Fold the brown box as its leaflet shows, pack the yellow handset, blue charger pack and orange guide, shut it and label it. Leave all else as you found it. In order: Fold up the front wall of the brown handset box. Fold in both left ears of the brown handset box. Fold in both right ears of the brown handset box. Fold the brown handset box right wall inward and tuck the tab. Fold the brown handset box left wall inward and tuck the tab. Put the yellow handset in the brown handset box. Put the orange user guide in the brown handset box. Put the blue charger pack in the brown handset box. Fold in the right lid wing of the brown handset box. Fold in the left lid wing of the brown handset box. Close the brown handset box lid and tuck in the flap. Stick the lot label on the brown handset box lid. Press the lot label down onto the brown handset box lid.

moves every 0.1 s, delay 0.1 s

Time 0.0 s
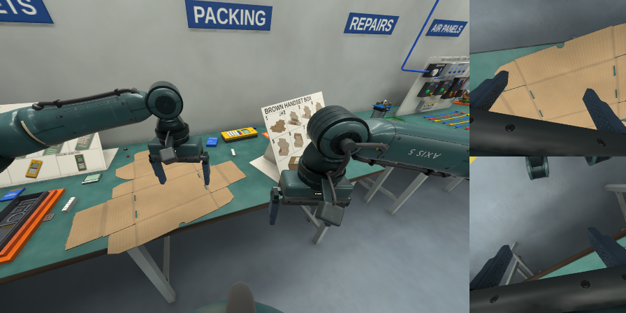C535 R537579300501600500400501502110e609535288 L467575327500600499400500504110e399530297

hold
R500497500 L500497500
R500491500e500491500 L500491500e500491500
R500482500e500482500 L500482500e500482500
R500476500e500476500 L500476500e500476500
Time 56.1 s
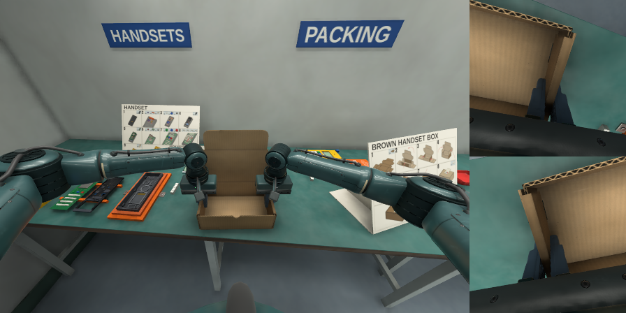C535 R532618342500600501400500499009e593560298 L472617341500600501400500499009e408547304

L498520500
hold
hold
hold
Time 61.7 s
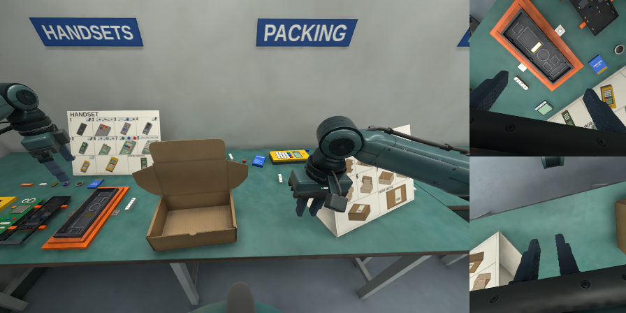C535 R546587311501600501400501498024e617546284 L370578345500600500443500582110e378534273

B523464474
B524462472
B524461472
B524460471
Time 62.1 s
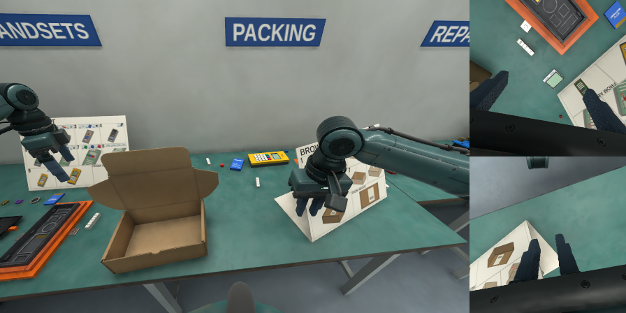C535 R546587311501600501400501498024e617546284 L370578345500600500443500582110e378534274

B525459471
B525458470
B526458470
B526458470
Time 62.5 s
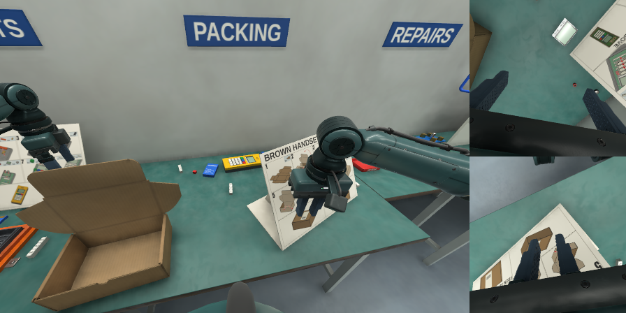C535 R546587311501600501400501498024e614546284 L370578345500600500443500582110e375534271

B526458470
B525459471
B525459471
R500500500 B525460471
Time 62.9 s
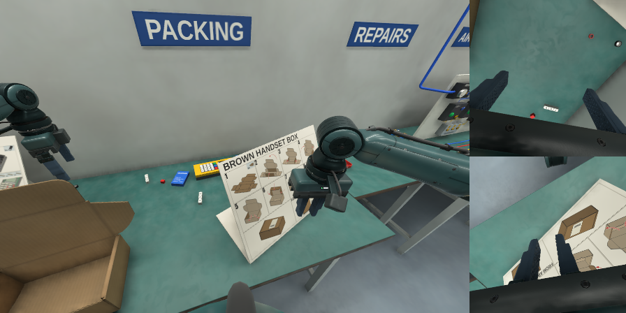C535 R546587311500600501400500498024e617546284 L370578345500600500443500582110e378534274

B524461472
B523463473
B522463474
B521465475
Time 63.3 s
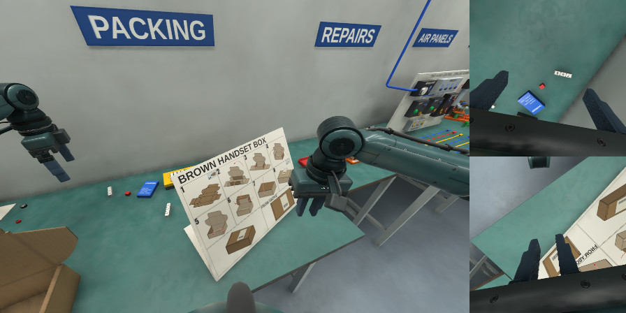C535 R546587311500600501400501498024e617546284 L370578345500600500443500582110e378534273

B520467477
B519470478
B518472479
B517474481
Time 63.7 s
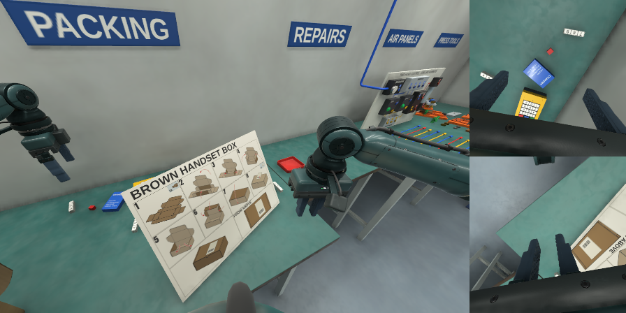C535 R546587311500600501400500498024e614546284 L370578345500600500443500582110e375534271

B515476483
B513479485
B511481487
B510484489
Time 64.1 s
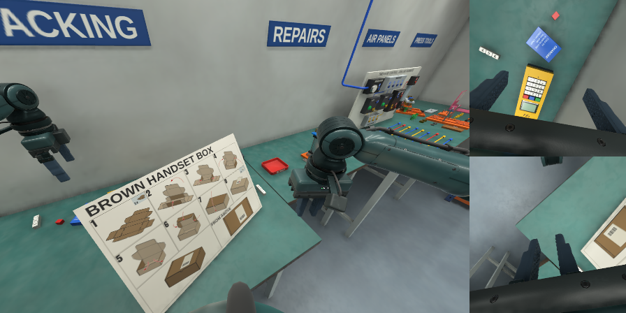C535 R546587311500600501400500498024e616546284 L370578345500600500443500582110e377534272

B508487491
B507491493
B505494495
B502496497
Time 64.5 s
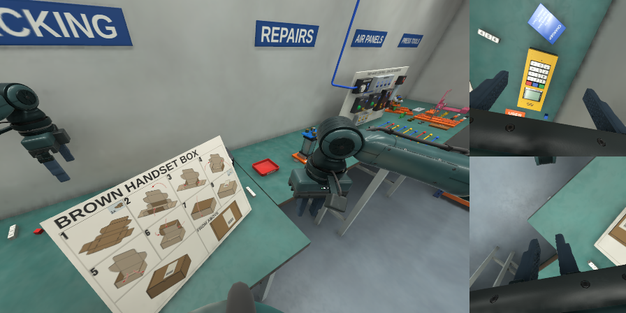C535 R546587311500600501400500498024e614546284 L370578345500600500443500582110e376534271

hold
hold
hold
hold
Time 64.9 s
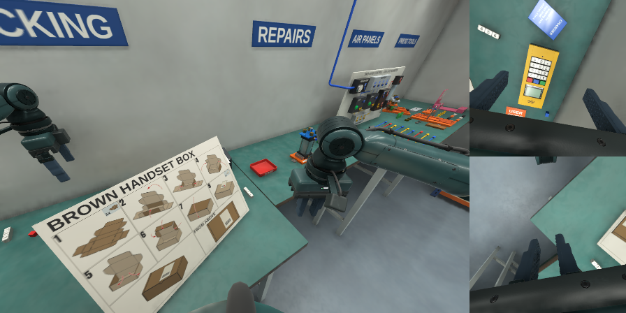C535 R546587311500600501400500498024e614546284 L370578345500600500443500582110e375534271

hold
L510514505
L520529509
L526537512
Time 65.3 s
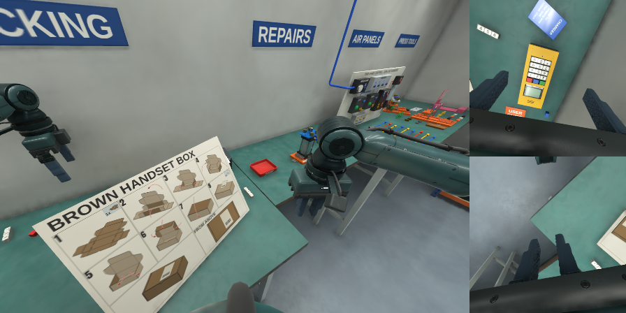C535 R546587311501600501400501498024e614546284 L371580346500600500443500582110e375535271

L525535512
L525535512500501500500
L523533511
L515521507
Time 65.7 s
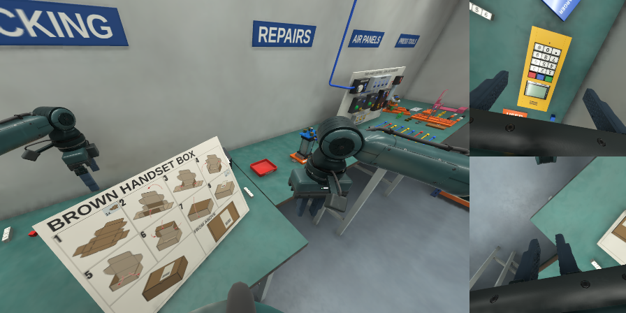C535 R546587311501600501400501498024e614546284 L383597351500600500443500582110e379540277

hold
hold
hold
hold
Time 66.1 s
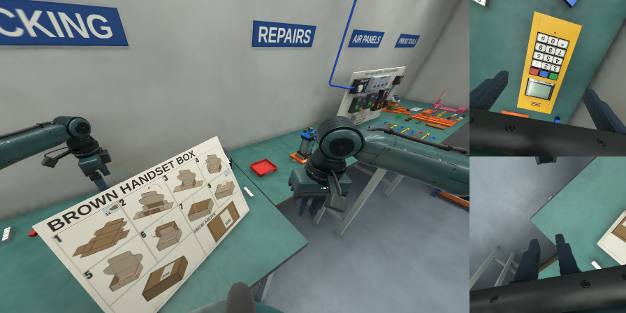C535 R546587311501600501400501498024e614546284 L386601352500600500443500582110e379541278

hold
hold
L499499499
hold
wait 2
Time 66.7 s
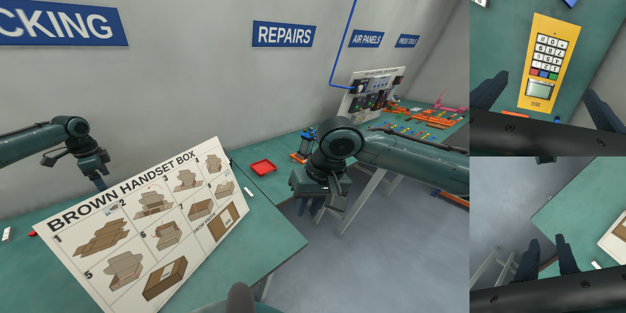C535 R546587311501600501400501498024e614546284 L386600352500600500443500582110e379541277

L504520501500501500500
L508538502500502500492e503508504
L508544501500502500500
L505535501
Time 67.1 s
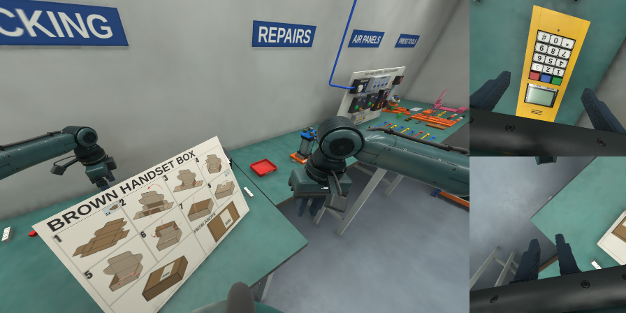C535 R546587311501600501400501498024e614546283 L388610353500600500445500583102e380543278

L502531500500501500500
L501527501
L500517500
hold
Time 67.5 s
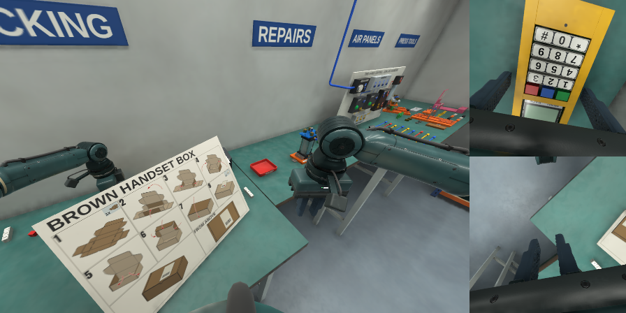C535 R546587311501600501400501498024e614546283 L389623353500600500446500584102e381548280

hold
hold
L500500500500500500492
hold
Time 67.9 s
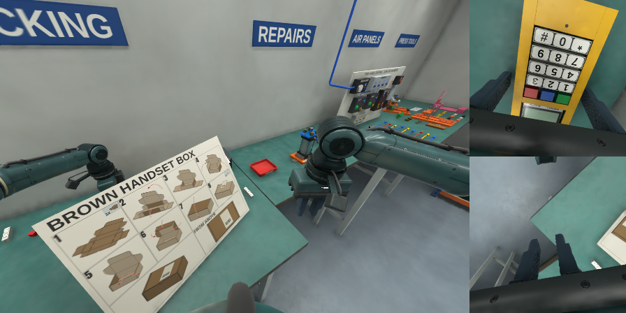C535 R546587311501600501400501498024e614546284 L389623353500600500446500584102e381548280

hold
L500500500500500500492
hold
L500500500500500500492
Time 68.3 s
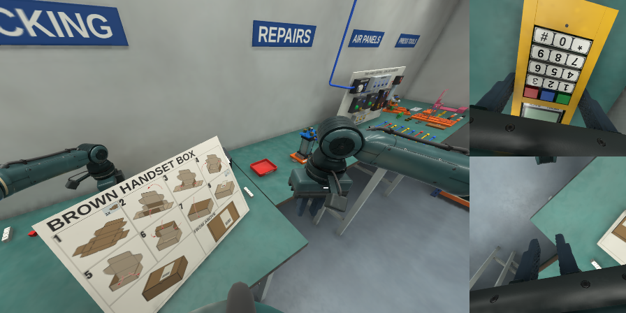C535 R546587311501600501400501498024e614546284 L389623353500600500446500584086e381548280

hold
L500500500500500500492
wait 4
L500487500
L500475497
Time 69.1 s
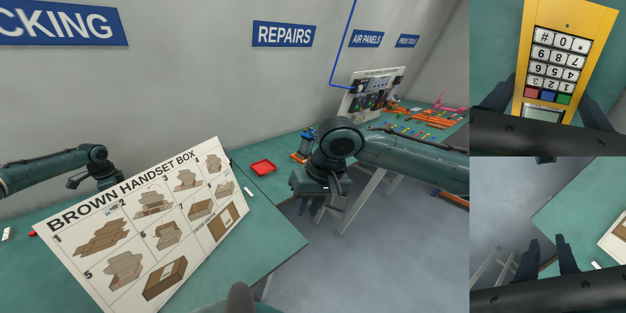C535 R546587311501600501400501498024e614546284 L389623353500600500446500584082e381548280

L500470489500497500500
L501474477500494500500
L501479461500487500500
L502483449500481500500
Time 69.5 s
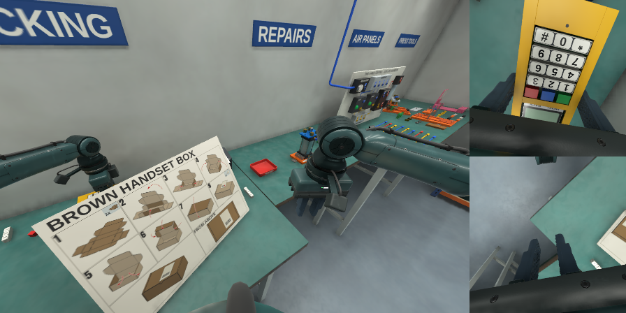C535 R546587311501600501400501498024e614546283 L389612346500600500441500581082e375544270

L502485442500479500500
L502486441500480500500
L502486440500481499500
L502487441499481499500
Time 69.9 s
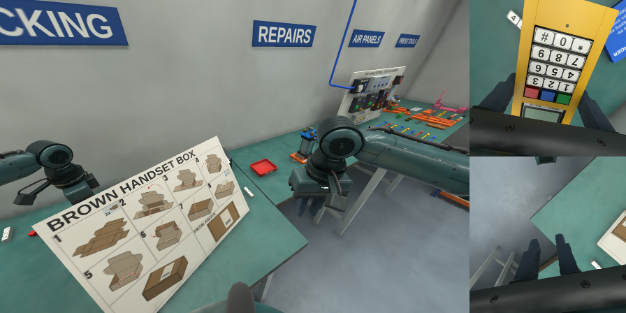C535 R546587311501600501400501498024e614546284 L389606322499600501420499560082e367542247

L502487442499481499500
Re500500499 L502487441499480500500e500503442
L502486440500480500500
L503486441500480499500
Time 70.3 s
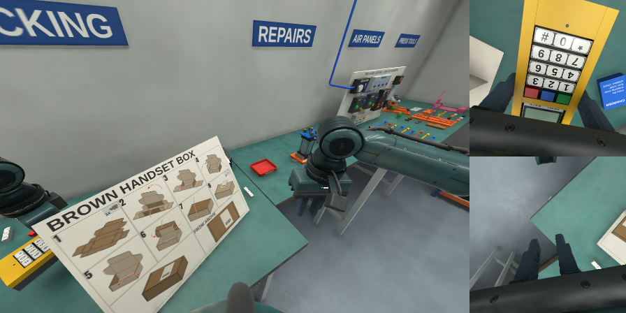C535 R546587311500600501400501498024e614546283 L390600298500600500406499535082e367543223

L502486441499481499500
L502487445499482500500e520506443
L501492464499488500500e515505462
L501497486e506502486
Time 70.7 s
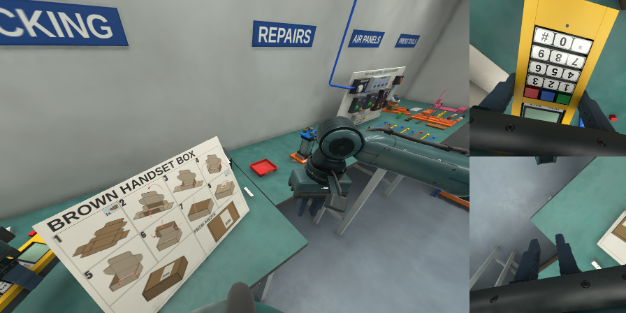C535 R546587311501600501400501498024e614546284 L391595277500600501401500512082e372545203

hold
hold
B499500500
B491496502
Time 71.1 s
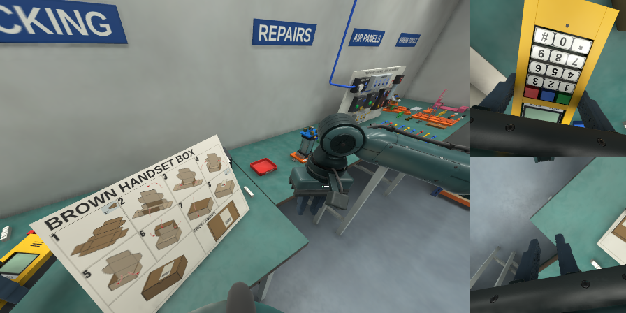C535 R546586311500600501400501498024e614546284 L391594273500600500400500508082e374544200

B477490505
B463484508
B455480509
B457481509
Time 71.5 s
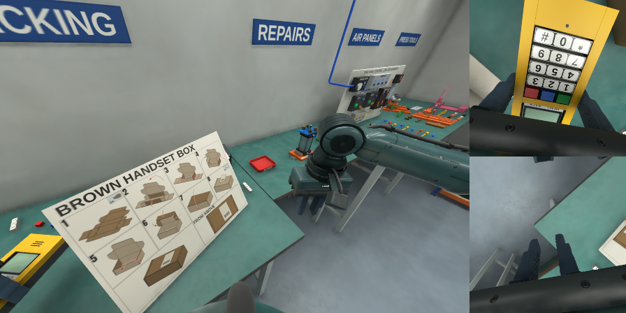C535 R546586311501600501400501498024e614546283 L391594273500600500400500508082e374544200

B467485507
B483492504
B494500506
L499500502 B498509516
